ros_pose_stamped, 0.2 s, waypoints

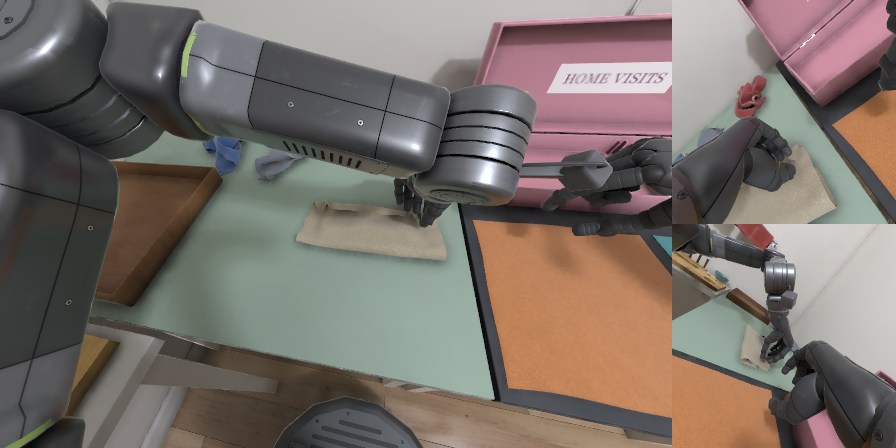R 497 -230 872, 13 48 -87, 22 84 50, 25, tips 15 19 124, 15 75 125, 6 43 74, -10 40 66, -22 39 59. L 531 -65 811, 0 0 -100, -100 -1 0, 12, tips 15 -33 124, 21 -60 125, 4 -61 126, -12 -61 122, -28 -63 109. Base. Head 12 32. Camera 261 16 1116, 59 17 -79, 19 -98 -7
right_pose: {position: {x: 0.4968, y: -0.2296, z: 0.8720}, orientation: {x: 0.126, y: 0.958, z: 0.255, w: 0.033}}
right_gripper: {position: 0.0250}
right_thumb: {thumb_x: 0.0152, thumb_y: 0.0190, thumb_z: 0.1244}
right_index: {index_x: 0.0147, index_y: 0.0749, index_z: 0.1253}
right_middle: {middle_x: 0.0065, middle_y: 0.0431, middle_z: 0.0742}
right_ring: {ring_x: -0.0100, ring_y: 0.0400, ring_z: 0.0657}
right_little: {little_x: -0.0215, little_y: 0.0394, little_z: 0.0591}
left_pose: {position: {x: 0.5313, y: -0.0649, z: 0.8106}, orientation: {x: 0.709, y: -0.705, z: 0.003, w: 0.000}}
left_gripper: {position: 0.0124}
left_thumb: {thumb_x: 0.0152, thumb_y: -0.0331, thumb_z: 0.1244}
left_index: {index_x: 0.0210, index_y: -0.0603, index_z: 0.1253}
left_middle: {middle_x: 0.0041, middle_y: -0.0607, middle_z: 0.1257}
left_ring: {ring_x: -0.0124, ring_y: -0.0614, ring_z: 0.1219}
left_little: {little_x: -0.0277, little_y: -0.0632, little_z: 0.1093}
base: {forward: 0.0000, left: 0.0000, turn_left: 0.000}
head: {pan: 0.202, tilt: 0.550}

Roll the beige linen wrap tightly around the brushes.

right_gripper: {position: 0.0248}
right_thumb: {thumb_x: 0.0153, thumb_y: 0.0191, thumb_z: 0.1244}
right_index: {index_x: 0.0147, index_y: 0.0746, index_z: 0.1253}
right_middle: {middle_x: 0.0065, middle_y: 0.0429, middle_z: 0.0735}
right_ring: {ring_x: -0.0101, ring_y: 0.0401, ring_z: 0.0657}
right_little: {little_x: -0.0212, little_y: 0.0387, little_z: 0.0589}
left_pose: {position: {x: 0.5321, y: -0.0648, z: 0.8014}, orientation: {x: 0.709, y: -0.705, z: 0.003, w: 0.000}}
left_gripper: {position: 0.0122}
left_thumb: {thumb_x: 0.0153, thumb_y: -0.0330, thumb_z: 0.1245}
left_index: {index_x: 0.0210, index_y: -0.0604, index_z: 0.1259}
left_middle: {middle_x: 0.0041, middle_y: -0.0606, middle_z: 0.1257}
left_ring: {ring_x: -0.0124, ring_y: -0.0613, ring_z: 0.1220}
left_little: {little_x: -0.0276, little_y: -0.0630, little_z: 0.1093}
base: {forward: -0.0001, left: -0.0001, turn_left: 0.000}
